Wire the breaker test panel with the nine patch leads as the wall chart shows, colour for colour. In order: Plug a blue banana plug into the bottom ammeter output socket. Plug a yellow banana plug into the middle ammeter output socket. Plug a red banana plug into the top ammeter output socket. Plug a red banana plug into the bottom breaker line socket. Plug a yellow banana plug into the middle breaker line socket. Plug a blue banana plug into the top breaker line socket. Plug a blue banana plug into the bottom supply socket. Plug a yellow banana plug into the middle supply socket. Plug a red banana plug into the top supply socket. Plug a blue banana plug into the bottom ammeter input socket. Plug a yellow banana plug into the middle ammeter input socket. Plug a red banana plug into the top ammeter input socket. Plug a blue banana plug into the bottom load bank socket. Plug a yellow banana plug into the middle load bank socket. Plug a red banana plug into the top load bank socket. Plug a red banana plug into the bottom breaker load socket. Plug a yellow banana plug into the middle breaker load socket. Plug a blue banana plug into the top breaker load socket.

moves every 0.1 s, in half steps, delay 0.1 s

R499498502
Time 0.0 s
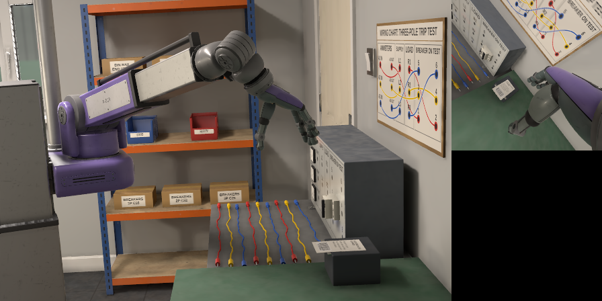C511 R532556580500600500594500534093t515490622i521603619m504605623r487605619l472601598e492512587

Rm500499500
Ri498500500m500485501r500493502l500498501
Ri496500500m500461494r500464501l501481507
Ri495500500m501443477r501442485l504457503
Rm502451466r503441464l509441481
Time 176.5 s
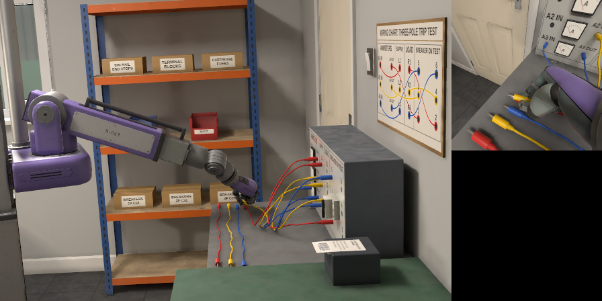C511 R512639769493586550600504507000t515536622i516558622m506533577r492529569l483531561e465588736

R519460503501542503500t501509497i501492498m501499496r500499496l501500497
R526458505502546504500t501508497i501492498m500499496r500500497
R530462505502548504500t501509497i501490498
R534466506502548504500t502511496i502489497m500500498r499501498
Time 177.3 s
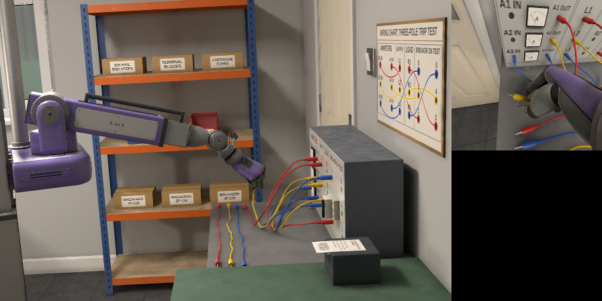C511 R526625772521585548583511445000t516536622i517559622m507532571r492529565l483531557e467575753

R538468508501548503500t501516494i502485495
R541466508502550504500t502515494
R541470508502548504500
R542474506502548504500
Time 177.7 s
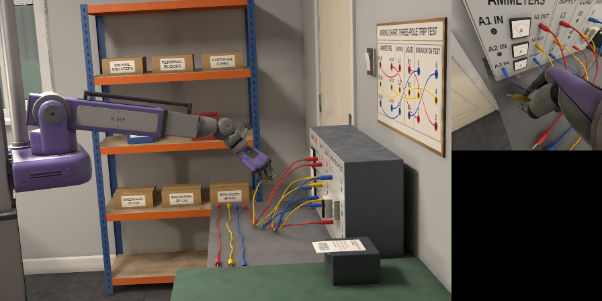C511 R535619773534585540560514421000t515536622i516559622m507532570r492529564l483531557e475569765

R543478507502548504500
R544482505502548504500
R544488505501548506500
R547492505501548506500
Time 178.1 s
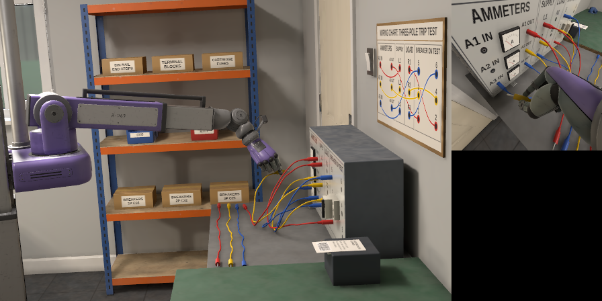C511 R544615774543586528529516406000t515536622i516559622m507532570r492529564l483531557e489566776

R547494502501544503500
R538496501501536503500
R524498499501524503500
R513498499502514501500
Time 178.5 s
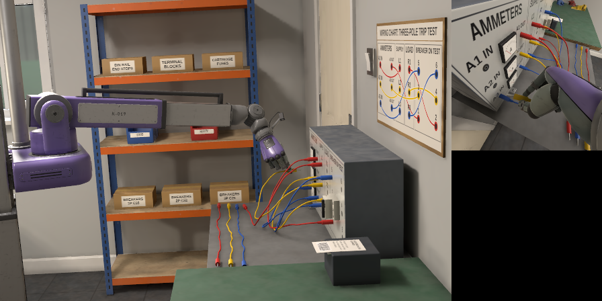C511 R553615774546587517503517402000t515536622i516559622m507532570r492529564l483531557e502565783

R506498499t502511496i502489497
Rt501507498i501493499l500500501
Rm500500502r499500499l500500502
Rr499500500
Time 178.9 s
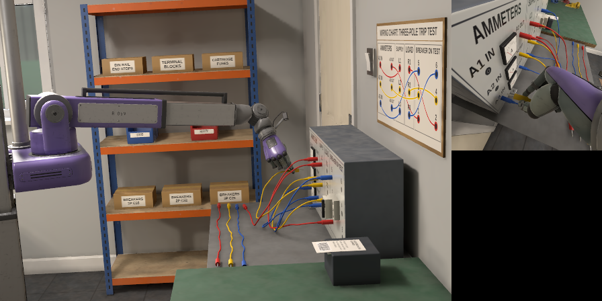C511 R554615774547587516501518402000t515536622i516559622m507532571r492529564l483531557e503565784

Rm500500503l501500503
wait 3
R497496498
hold
hold
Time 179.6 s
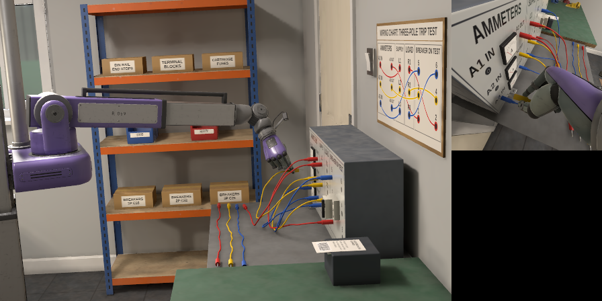C511 R553615774547587516501518402000t515535622i516559622m507532573r492529566l483530559e503565784

R499498497
Rt501509497r500501500
hold
R506498499500504500500
R518496498499508502500
R530496498501512503500
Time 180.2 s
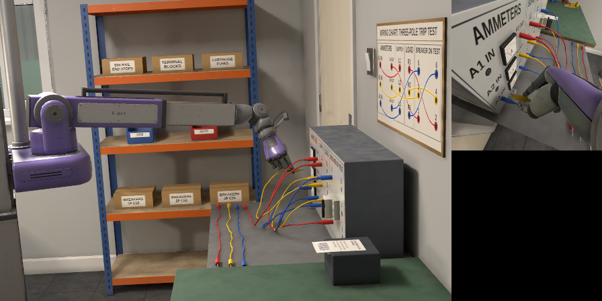C511 R555615774547587515498517402000t515535622i516559622m507532573r492530567l483530559e506565785

R533496498501512503500
R526498498499508502500
R518498498500504500500
R511498498
